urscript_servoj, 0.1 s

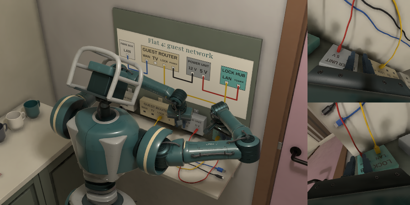R joints 108 66 -112 114 -103 75 -114, 470 -325 118, 30 -10 -95, 28 96 -2, 21. L joints 102 -5 -102 82 -94 83 -76, 457 -94 122, 29 9 -95, -27 96 0, 22. Torso joints 446. Base. Camera -884 -794 1284, 70 44 -56, 52 -85 -2
servoj([1.8817, 1.1575, -1.9467, 1.9946, -1.7987, 1.3089, -1.9955]) # right
rq_move(205) # right
servoj([1.7773, -0.0946, -1.7856, 1.4349, -1.6355, 1.4410, -1.3343]) # left
rq_move(203) # left
set_torso([0.446])
set_base([0.000, 0.000, 0.0000])

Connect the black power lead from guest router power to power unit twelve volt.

servoj([1.8932, 1.1701, -1.9407, 2.0559, -1.8145, 1.3829, -1.7989]) # right
rq_move(191) # right
servoj([1.8086, 0.0345, -1.7998, 1.6176, -1.6124, 1.4807, -1.1306]) # left
set_torso([0.448])
set_base([0.000, 0.000, -0.0001])
